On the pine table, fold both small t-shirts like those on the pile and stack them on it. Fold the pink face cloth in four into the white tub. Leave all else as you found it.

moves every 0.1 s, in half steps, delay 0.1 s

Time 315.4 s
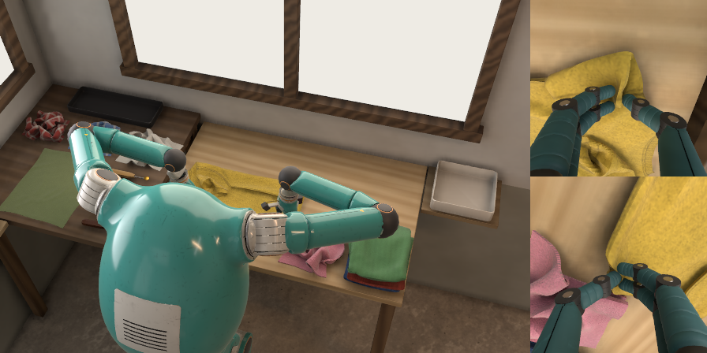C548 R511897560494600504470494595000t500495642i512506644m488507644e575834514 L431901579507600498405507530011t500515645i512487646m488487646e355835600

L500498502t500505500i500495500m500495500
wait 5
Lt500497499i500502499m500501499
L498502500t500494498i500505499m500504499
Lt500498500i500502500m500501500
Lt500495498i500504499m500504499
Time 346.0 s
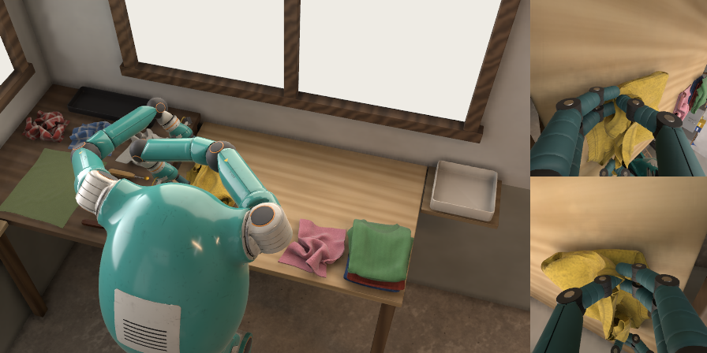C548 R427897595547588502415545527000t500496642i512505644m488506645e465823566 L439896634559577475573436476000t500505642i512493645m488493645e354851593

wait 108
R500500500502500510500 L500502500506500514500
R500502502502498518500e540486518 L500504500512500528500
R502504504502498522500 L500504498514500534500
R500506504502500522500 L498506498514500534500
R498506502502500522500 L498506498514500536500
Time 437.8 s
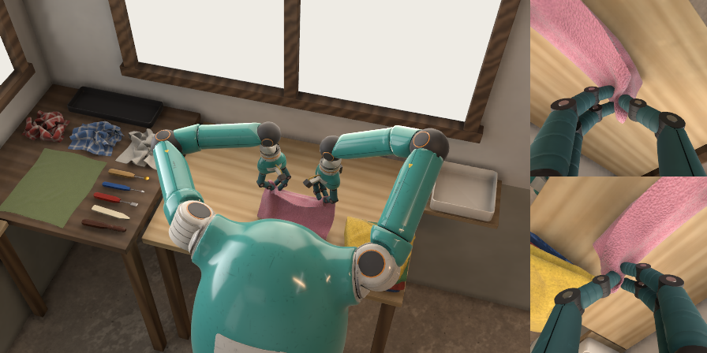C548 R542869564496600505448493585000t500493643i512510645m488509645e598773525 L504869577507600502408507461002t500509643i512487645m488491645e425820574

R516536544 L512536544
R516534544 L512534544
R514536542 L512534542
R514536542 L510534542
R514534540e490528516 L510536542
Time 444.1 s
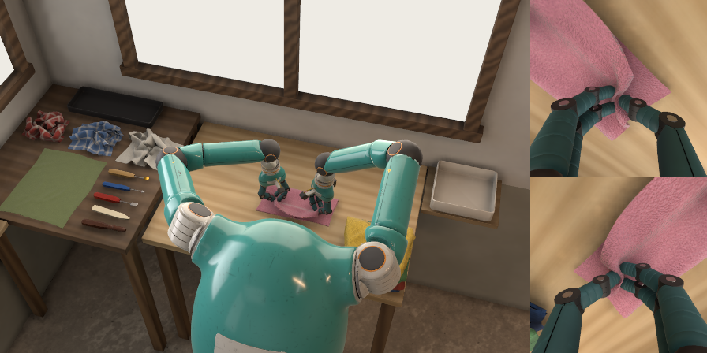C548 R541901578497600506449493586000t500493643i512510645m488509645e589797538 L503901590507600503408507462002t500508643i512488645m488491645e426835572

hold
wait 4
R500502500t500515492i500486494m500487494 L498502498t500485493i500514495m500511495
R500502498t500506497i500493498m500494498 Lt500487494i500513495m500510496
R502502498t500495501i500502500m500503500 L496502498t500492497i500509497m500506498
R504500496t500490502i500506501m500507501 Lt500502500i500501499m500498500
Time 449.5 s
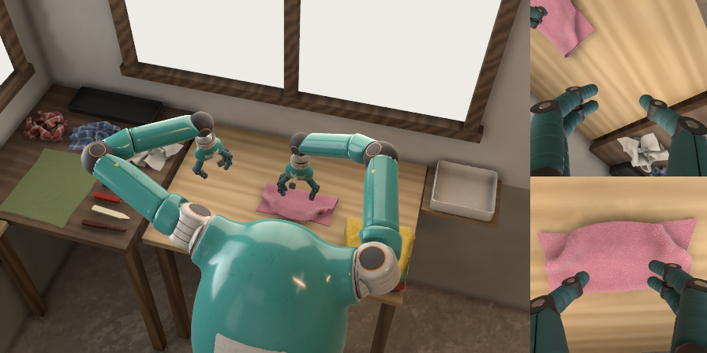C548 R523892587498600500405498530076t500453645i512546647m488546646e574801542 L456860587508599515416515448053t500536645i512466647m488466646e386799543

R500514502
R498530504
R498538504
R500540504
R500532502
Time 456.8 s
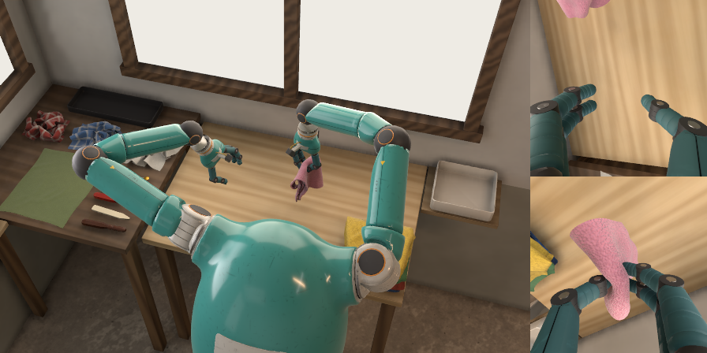C548 R529859588500600500431500573004t500489644i512510645m488511645e579781536 L469862587545588518453540421058t500538645i512463647m488463646e382795536

R520476500500534500500t500519491 L534508498496476470500
R520476498500534500500 L534506498494478470500m500499500
R518480498498534500500 L534508500490482472500
R518480500498534500500t500519490 L538510500484488474500
R516482500500534500500m500484493 L538512500482492476500
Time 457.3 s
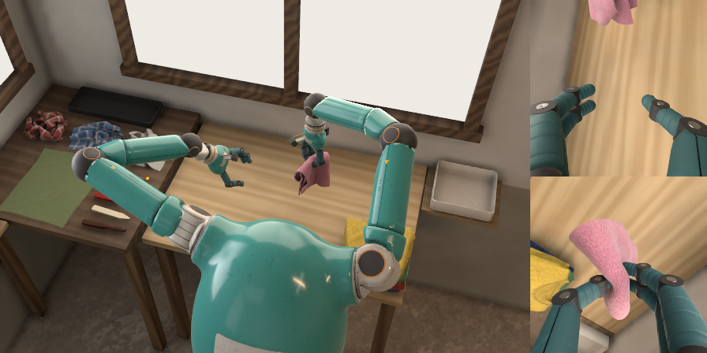C548 R535852588500600500461500592004t500490644i512510645m488511645e582776533 L480864587564573522483542411059t500539645i512462647m488462646e382798537

R514484500500534500500e502482490 L540512502482494476500
R512486500500534500500 L542512500482492476500
R510488500500532500500 L542512500482492474500
R506490500500520500500 L542512500482492474500e510532522
L542514500482492476500e514536524
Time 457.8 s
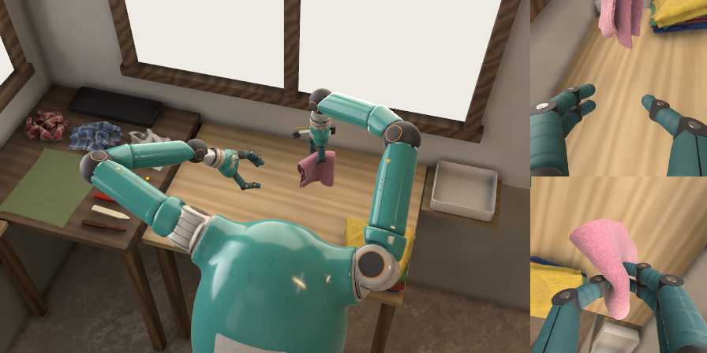C548 R538849588500600500487500599004t500490644i512510645m488511645e583772531 L492867587579560515497528404059t500539645i512462647m488462646e384808543

L540514498482492476500
L536516498480492476500
L534512498480492476500
L532510498482494474500
L526510498482494474500
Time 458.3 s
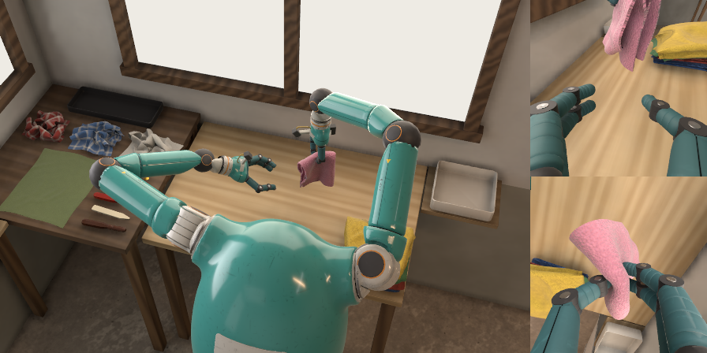C548 R538849588500600500487500599004t500490644i512510645m488511645e582772531 L502870586589543512508510401059t500539645i512462647m488462646e386822546

L520508500482492478500
L512504500490494486500
hold
hold
hold
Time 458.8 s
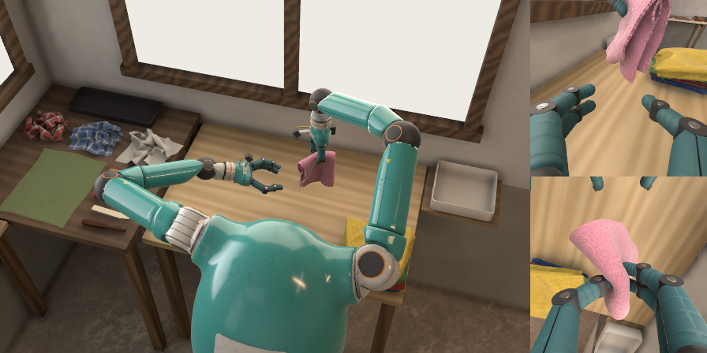C548 R538849588500600500487500599004t500490644i512510645m488511645e582772531 L505871587593534512513500401059t500539645i512462647m488462646e386831545

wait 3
L518508486
L536514472
L548518464498500500500
L552516466
L548510480
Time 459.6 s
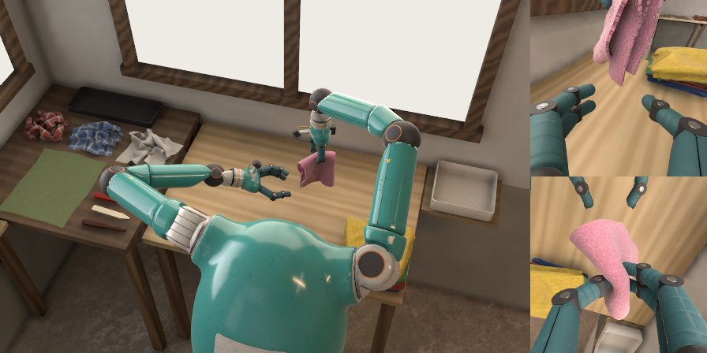C548 R538849588500600500487500599004t500490644i512510645m488511645e582772531 L513874581593534512513500401059t500539645i512462647m488462646e390830549

L540502496
L536500504
L534500508
L534500506
L530500502
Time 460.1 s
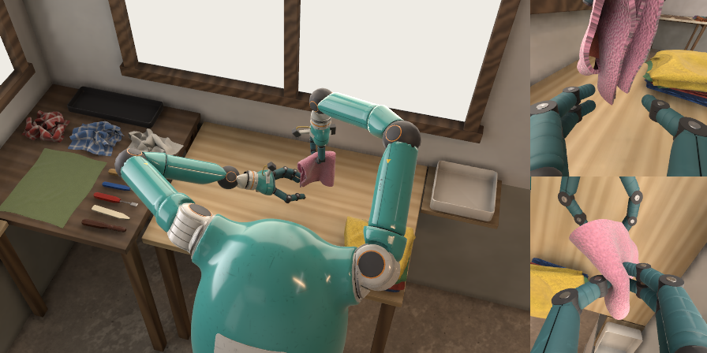C548 R538849588500600500487500599004t500490644i512510645m488511645e582772531 L523875580593534512513500401059t500539645i512462647m488462646e400824560

L522498490
L514498476
L510496464e514478512
L506494460
R500500500 L506490460
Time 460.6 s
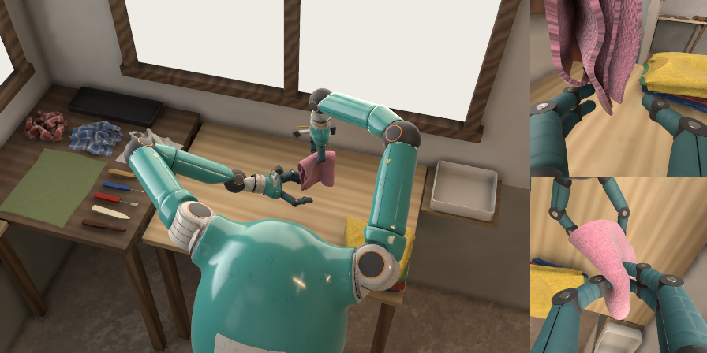C548 R538849588500600500487500599004t500490644i512510645m488511645e582772531 L528874574593534512513500401059t500539645i512462647m488462646e407819566

L508486462
L508488464500500500500
L506490470
L502494482
L500498494
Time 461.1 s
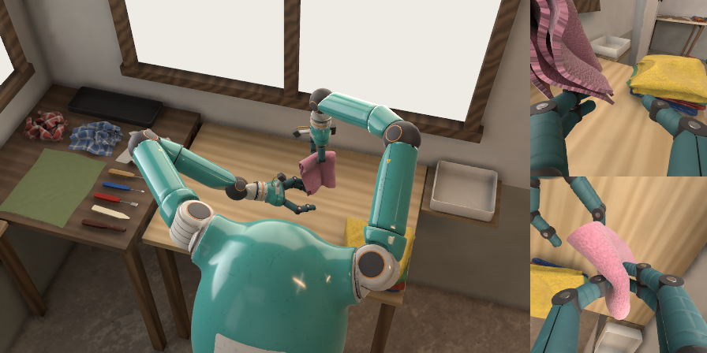C548 R538849588500600500487500599004t500490644i512510645m488511645e583772531 L530871565593534512513500401059t500539645i512462647m488462646e411813568

hold
hold
hold
hold
hold
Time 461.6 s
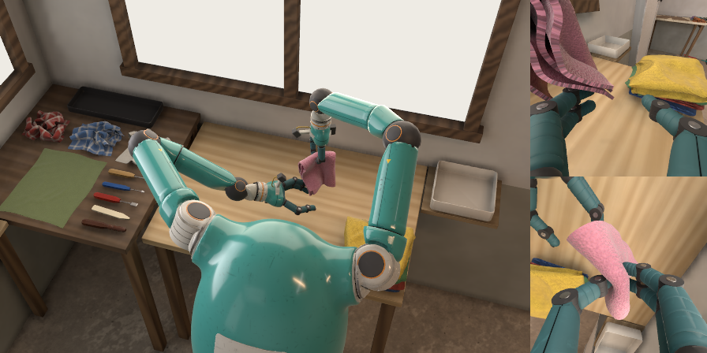C548 R538849588500600500487500599004t500490644i512510645m488511645e583772531 L530871565593534512513500401059t500539645i512462647m488462646e411813568

hold
hold
hold
hold
hold
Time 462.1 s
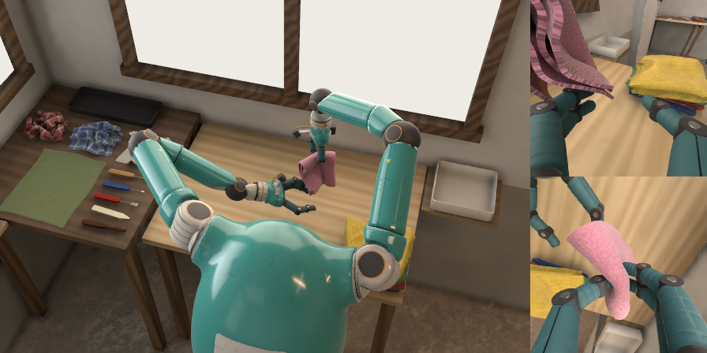C548 R538849588500600500487500599004t500490644i512510645m488511645e583772531 L530871565593534512513500401059t500539645i512462647m488462646e411813568

hold
hold
hold
hold
hold
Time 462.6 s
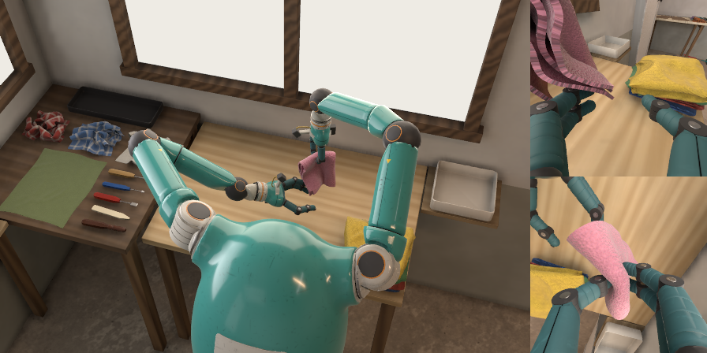C548 R538849588500600500487500599004t500490644i512510645m488511645e583772531 L530871565593534512513500401059t500539645i512462647m488462646e411813568

hold
hold
hold
hold
hold
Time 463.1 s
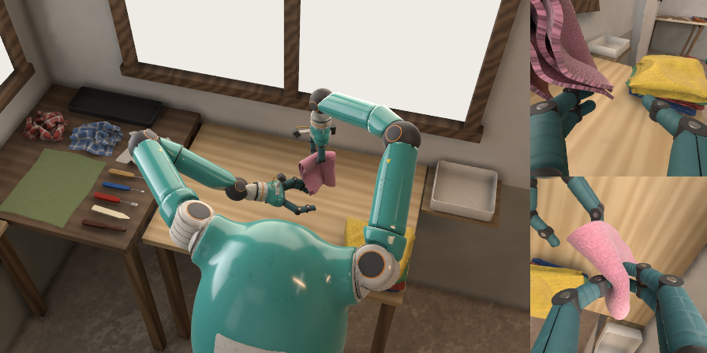C548 R538849588500600500487500599004t500490644i512510645m488511645e583772531 L530871565593534512513500401059t500539645i512462647m488462646e411813568

hold
L492504504
L484510506
L476512508
L472512510
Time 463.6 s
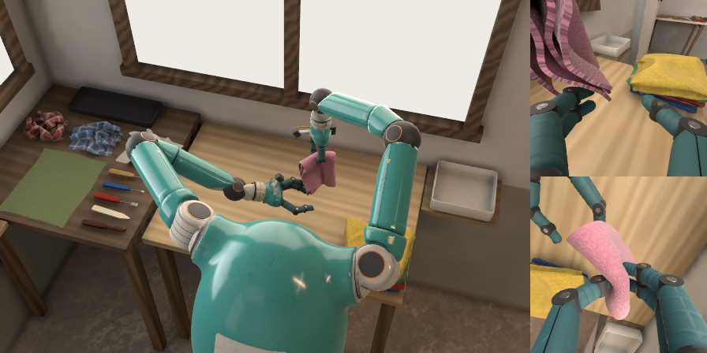C548 R538849588500600500487500599004t500490644i512510645m488511645e583772531 L527872566593534512513500401059t500539645i512462647m488462646e407815566

L466508512
L458506512
L452504512
L450504512
L458502510
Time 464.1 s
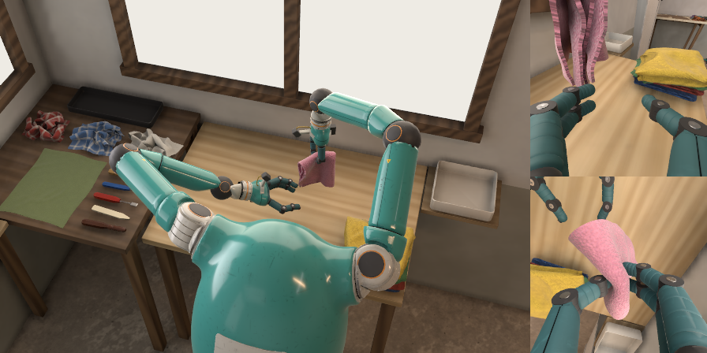C548 R538849588500600500487500599004t500490644i512510645m488511645e583772531 L517874569593534512513500401059t500539645i512462647m488462646e398817559

L470502508
L480504504500502500500
L480502504
L472502508e468558446
L470500510e472548448
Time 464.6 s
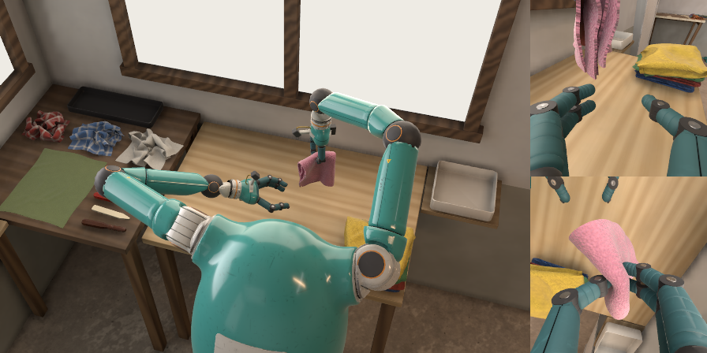C548 R538849588500600500487500599004t500490644i512510645m488511645e583772531 L508875571593535511512500401059t500539645i512462647m488462646e385830544

L480500506e484528468
Le494510488
L500500502
hold
hold
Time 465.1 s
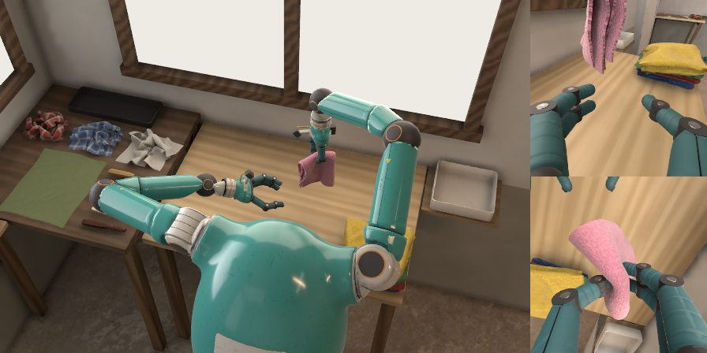C548 R538849588500600500487500599004t500490644i512510645m488511645e582772531 L505875572593534512512500401059t500539645i512462647m488462646e383834539

hold
hold
hold
hold
hold
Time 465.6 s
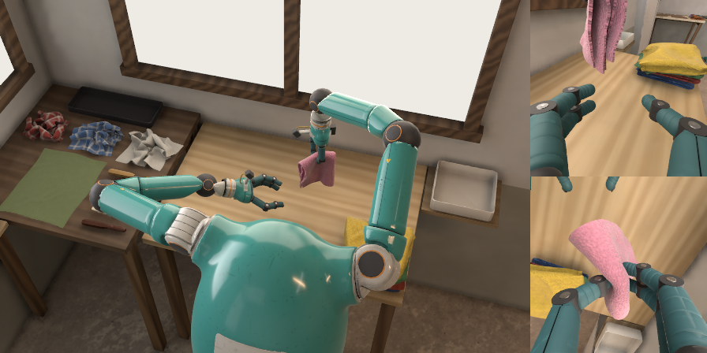C548 R538849588500600500487500599004t500490644i512510645m488511645e582772531 L505875572593534512512500401059t500539645i512462647m488462646e383834539

hold
hold
hold
R510500500498486498500
R522500500498470498500
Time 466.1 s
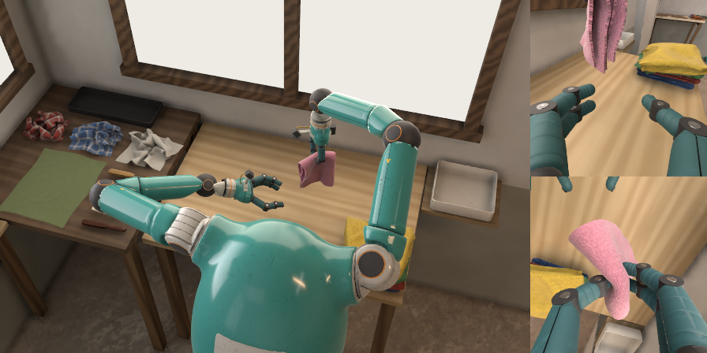C548 R538849588500600499483501599004t500490644i512510645m488511645e583772531 L505875572593534512512500401059t500539645i512462647m488462646e383834539

R530500500498464498500
R534500500496464498500
R538500500496466496500
R544500500496466496500i500485493e520504494
R548500498496464498500e524502492
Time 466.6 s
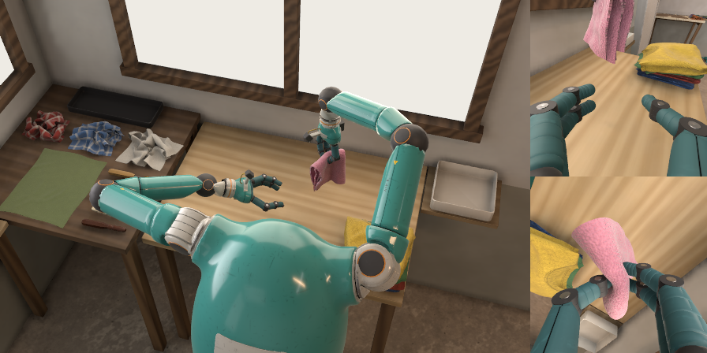C548 R547849588503600497455504589004t500490644i512510645m488511645e588775531 L505875572593534512512500401059t500539645i512462647m488462646e383834539

R550500498496464498500
R550494500498464498500
R552504500496464496500
R554500500496464496500 L500500500
R554500502496466498500
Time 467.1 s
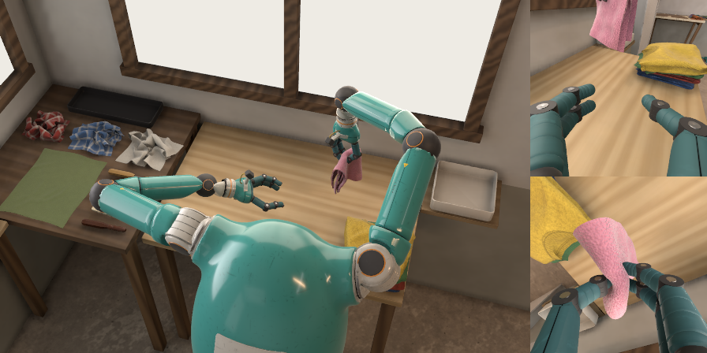C548 R560849587506600495429508570004t500490644i512510645m488511645e595776528 L505875572593534512512500401059t500539645i512462647m488462646e383834540

R552500500496466498500e526506488
R552500500498464496500e520500490
R554500502498464492500e520502488
R560504504498466490500e518504492
R564504504498466490500e520502488
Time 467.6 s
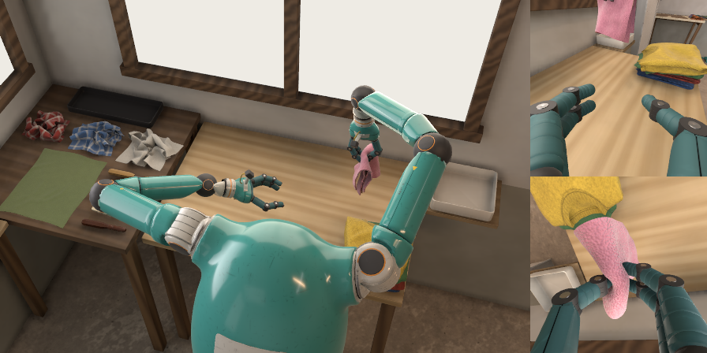C548 R577850588513599495409514540004t500490644i512510645m488511645e603778525 L505875572593534512512500401059t500539645i512462647m488462646e383834540

R566500506500466490500
R566508504500464488500
R566504506500464488500
R568502506500466488500
R570504506500466488500
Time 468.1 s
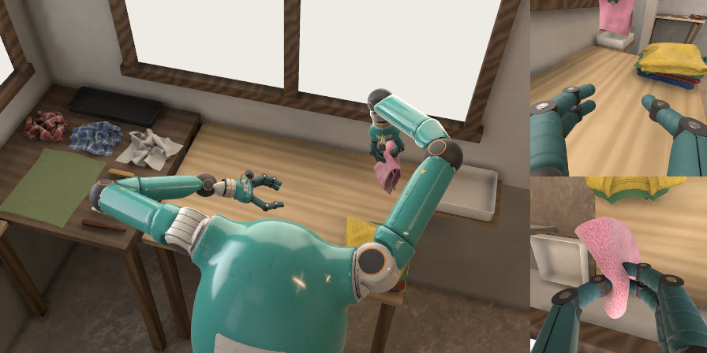C548 R593850589523597500403522512004t500490644i512510645m488511645e608779522 L505875572593534512512500401059t500539645i512462647m488462646e383834539

R570504506500466488500e524502482
R570506506500466488500e522500478
R568504508500466488500e524504480
R568506506500464488500e524506482
R566504506500464488500
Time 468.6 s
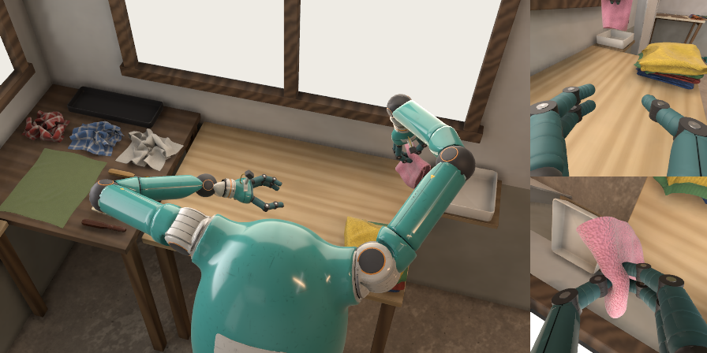C548 R612852591531595508407532482004t500490644i512510645m488511645e615780517 L505875572593534512512500401059t500539645i512462647m488462646e383834540

R566506504500466488500
R562508506502466490500
R560510506506466492500
R560510504508468494500
R562510502508468494500
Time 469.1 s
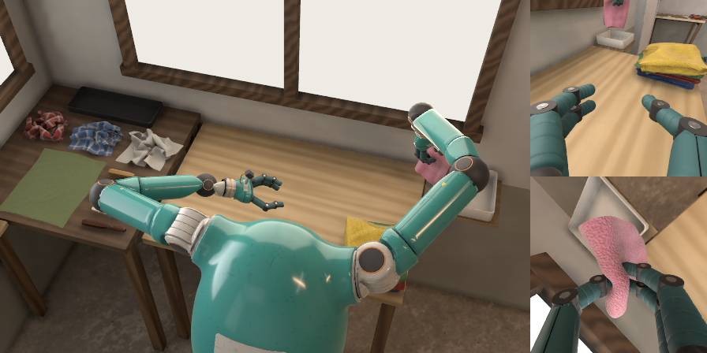C548 R630854593535591521421541455004t500490644i512510645m488511645e622783510 L505875572593534512512500401059t500539645i512462647m488462646e383834540

R562512504508466492500e528512468
R562512504508466492500e526512470
R562512504508468492500e526516470
R562512504508468494500e524518470
R558514506506466494500
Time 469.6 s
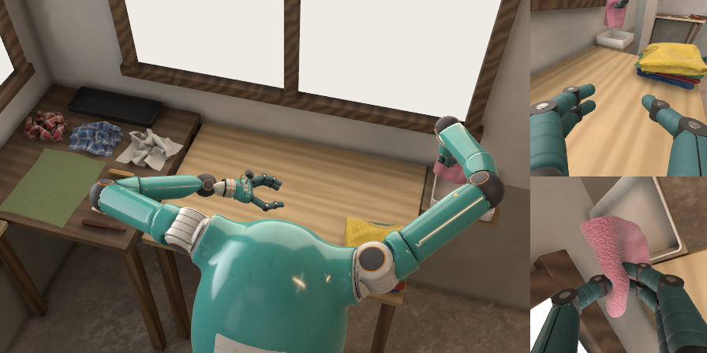C548 R648857594531587539442550435004t500490644i512510645m488510645e631788499 L505875572593534512512500401059t500539645i512462647m488462646e383834540

R554516506506466494500
R550516506508466492500
R546518504508466492500
R542516504508466492500
R536518506508468494500
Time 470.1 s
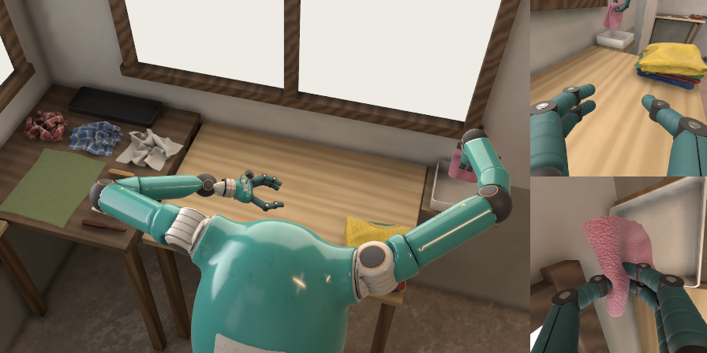C548 R660861596522583551465556425004t500490644i512510645m488510645e635793495 L505875572593534512512500401059t500539645i512462647m488462646e383834540

R524526508504480496500
R512534510
R504534510
R504532506
R504518502
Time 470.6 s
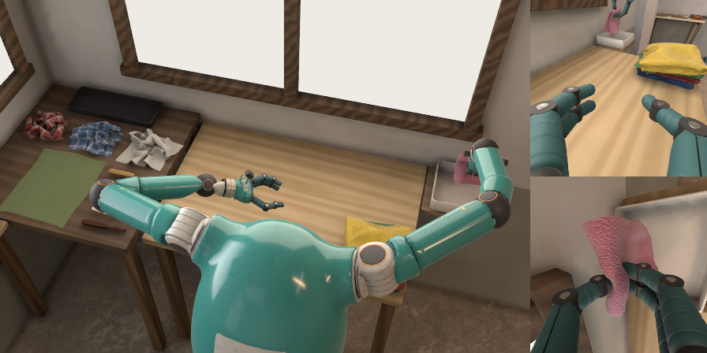C548 R664869598518581556476558423004t500490644i512510645m488510645e636800496 L505875572593534512512500401059t500539645i512462647m488462646e383834540

R502506502502500500500
hold
hold
hold
hold
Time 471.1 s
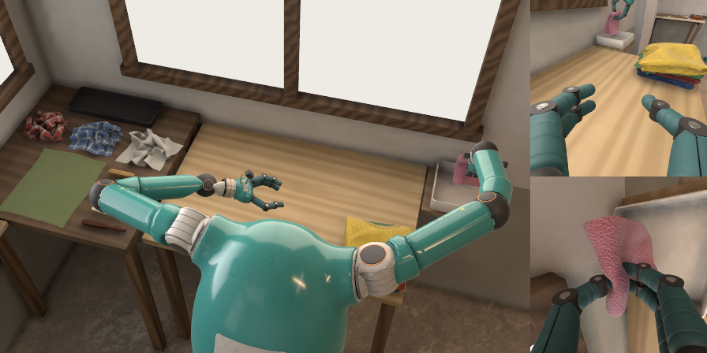C548 R665870599518581556475559423004t500490644i512510645m488510645e636801497 L505875572593534512512500401059t500539645i512462647m488462646e383834540

hold
hold
hold
hold
hold
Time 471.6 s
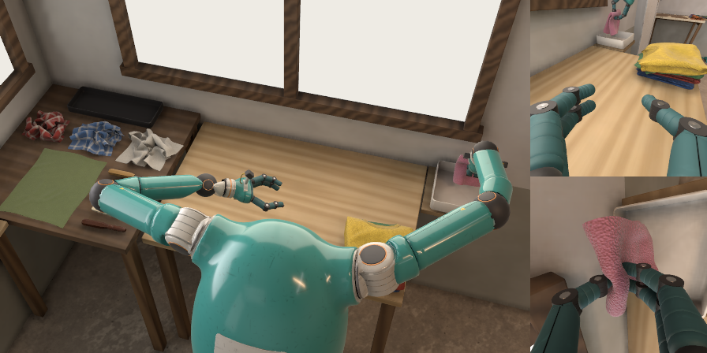C548 R665870599518581556475559423004t500490644i512510645m488510645e636801497 L505875572593534512512500401059t500539645i512462647m488462646e383834540

hold
R500490496498512500500e494480502
R500482492496526502500
R500474488498530502500
R502476484498530500500
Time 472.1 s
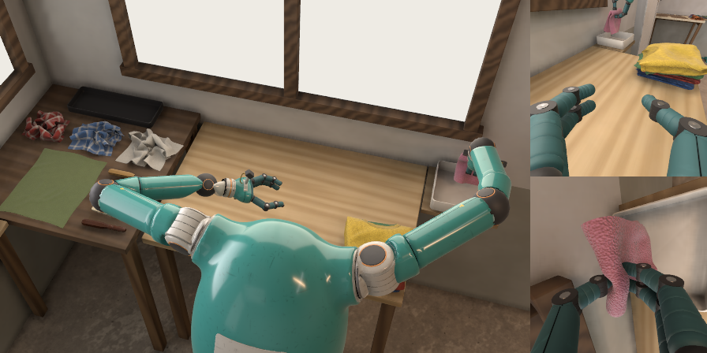C548 R665867597525582552464558427004t500490644i512510645m488510645e635797497 L505875572593534512512500401059t500539645i512462647m488462646e383834539

R504472484496532500500
R504478486496532502500
R506488486500534502500
R510496486502536502500
R512498486502536502500e490488516
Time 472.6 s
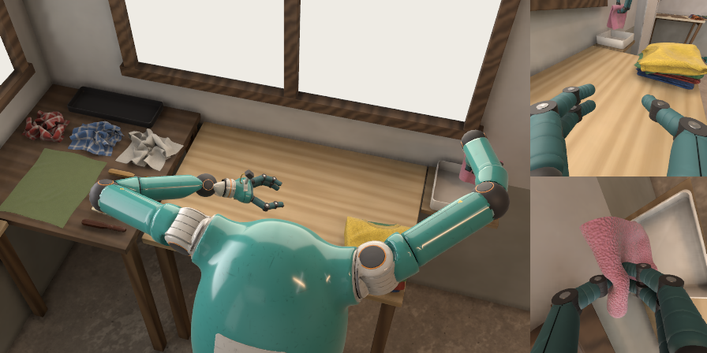C548 R667863593537583542445556439004t500490644i512510645m488510645e634793497 L505875572593534512512500401059t500539645i512462647m488462646e383834539

R514500486502536500500
R516498486502536500500
R518500484502538502500
R518500484504538502500
R518500484502536500500
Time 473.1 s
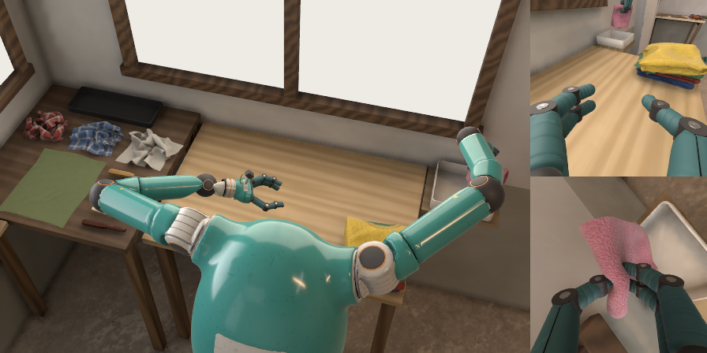C548 R671862589549582529427557462004t500490644i512510645m488510645e631791501 L505875572593534512512500401059t500539645i512462647m488462646e383834540

R518500484502536500500
R516500484502536502500
R518500484502536502500
R518500486502536500500
R516502486504538500500
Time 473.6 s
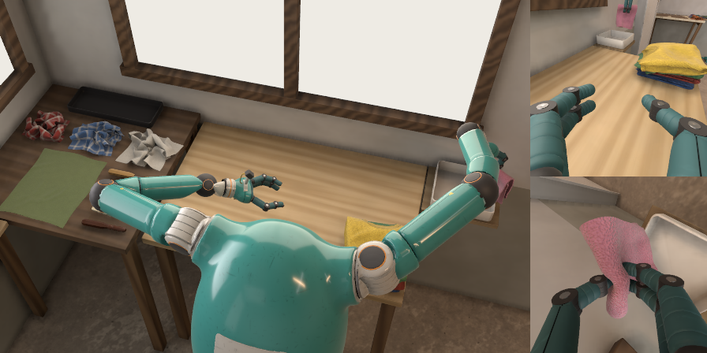C548 R676862584555582513418557489004t500490644i512510645m488510645e629793505 L505875572593534512512500401059t500539645i512462647m488462646e383834540

R514500488504538500500e482506528
R516500490502536500500
R514498492502536502500
R512500492502536502500
R508500494502534500500
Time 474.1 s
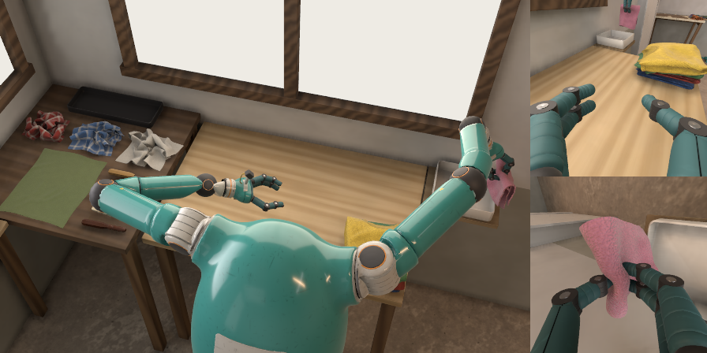C548 R681862580556582494420556522004t500490644i512510645m488510645e623797515 L505875572593534512512500401059t500539645i512462647m488462646e383834540

R504500496502522500500
hold
hold
hold
hold
